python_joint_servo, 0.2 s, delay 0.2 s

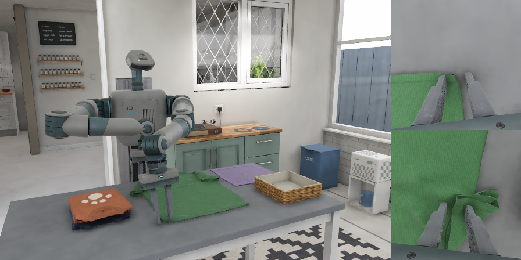R joints 90 22 -96 114 -93 86 -96, 504 -42 26, 0 -3 -100, 15 -99 3, 34. L joints 87 -10 -95 28 85 -82 47, 809 -29 15, 13 7 -99, 14 -99 -5, 34. Torso joints 581. Base. Camera 1800 -228 517, -94 30 -19, 31 95 -1
right.servo_j([1.573, 0.382, -1.674, 1.991, -1.616, 1.508, -1.684])
right.gripper.move(0.034)
left.servo_j([1.521, -0.170, -1.653, 0.492, 1.475, -1.430, 0.812])
left.gripper.move(0.034)
torso.move(0.581)
base.move(0.000, 0.000, 0.000)

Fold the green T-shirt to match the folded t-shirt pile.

right.servo_j([1.572, 0.382, -1.674, 1.991, -1.617, 1.508, -1.684])
left.servo_j([1.522, -0.167, -1.651, 0.498, 1.474, -1.432, 0.815])
